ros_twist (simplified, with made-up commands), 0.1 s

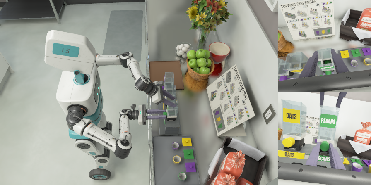R 559 -110 1062, 100 0 0, 0 -100 -1, 28. L 609 -110 1202, 71 2 -70, 2 -100 -1, 45. Base. Camera 442 -866 2283, -3 61 -79, 100 0 -4

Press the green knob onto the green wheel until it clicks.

right_twist: {linear: {x: -0.063, y: 0.002, z: 0.001}, angular: {x: 0.00, y: 0.00, z: 0.00}}
right_gripper: {position: 0.001}
left_twist: {linear: {x: -0.011, y: 0.002, z: 0.058}, angular: {x: 0.00, y: -0.07, z: -0.02}}
left_gripper: {position: 0.045}
cmd_vel: {linear: {x: 0.004, y: 0.000}, angular: {z: 0.01}}
